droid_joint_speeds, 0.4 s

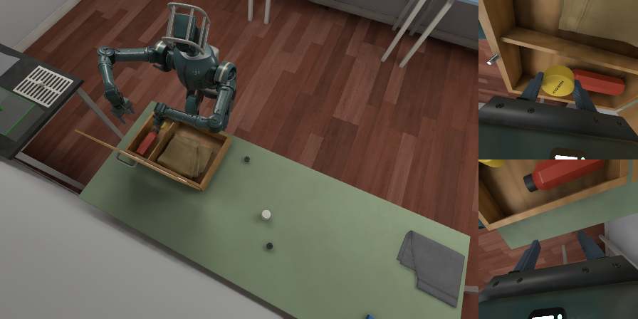R joints 115 47 -106 96 -73 91 -37, 475 -237 979, 1 -1 -100, 99 -10 1, 74. L joints 89 16 -82 98 93 -80 -9, 416 -59 924, 0 -31 -95, 100 -1 0, 56. Torso joints 308. Base. Camera 946 738 2235, -36 -18 -91, -42 91 -1

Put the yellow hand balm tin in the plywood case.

[0.02, 0.04, -0.03, 0.02, 0.00, -0.02, -0.21, 0.33, -0.02, -0.03, -0.02, -0.02, -0.03, 0.02, 0.01, 0.51, 0.004, 0.000, 0.000, 0.000]
